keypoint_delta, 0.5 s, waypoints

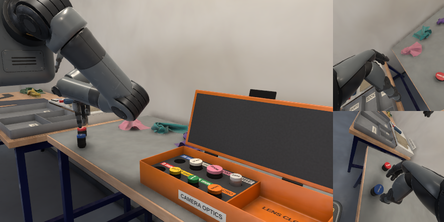R -366 284 1092, 1 100 0, -23 0 97, 55, tips 17 11 124, 27 83 124, 6 83 124, -13 40 67. L -504 79 1367, 0 100 1, -74 1 -68, 96, tips 17 13 122, 29 -106 123, 6 -107 125, -18 -107 121. Camera 397, 0 21 98, 100 0 0

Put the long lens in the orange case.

R498564500497500505499500496t500500500i500500500m500500500r500500499 L501500499
